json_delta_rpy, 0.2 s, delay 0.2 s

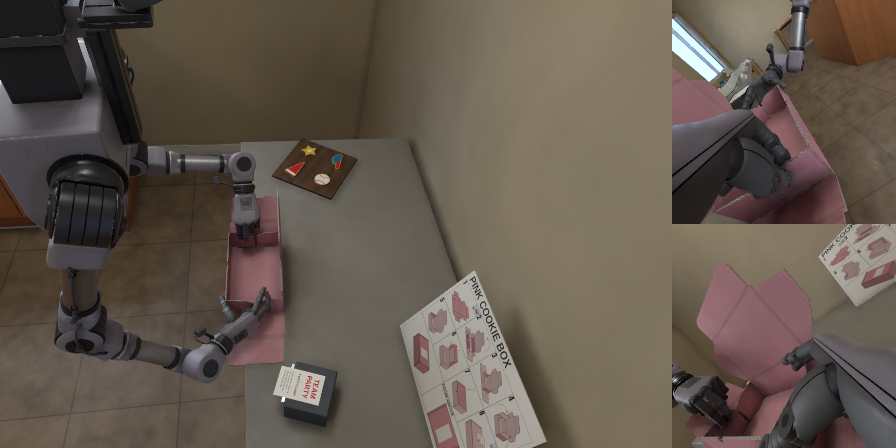R 283 -84 74, 12 98 -14, 99 -10 14, 96, tips 15 -14 122, 26 105 125, 5 107 125, -11 40 66, -27 38 60. L 309 143 63, 2 -11 -99, 10 99 -10, 0, tips 14 -41 124, 21 -53 125, 5 -53 126, -12 -42 56, -28 -39 51. Base. Camera 266 -819 1252, 22 61 -76, 97 -24 8

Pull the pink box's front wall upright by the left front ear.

{"right": {"grip": 0.94, "thumb": {"thumb_x": 0.1, "thumb_y": 0.8, "thumb_z": 1.1}}, "left": {"position": {"x": -0.4, "y": 0.0, "z": 4.5}, "thumb": {"thumb_x": 0.0, "thumb_y": 4.1, "thumb_z": 1.0}, "index": {"index_x": 0.0, "index_y": -2.2, "index_z": 1.0}, "middle": {"middle_x": 0.0, "middle_y": -3.1, "middle_z": 1.0}, "ring": {"ring_x": 0.0, "ring_y": 1.8, "ring_z": -0.1}}}
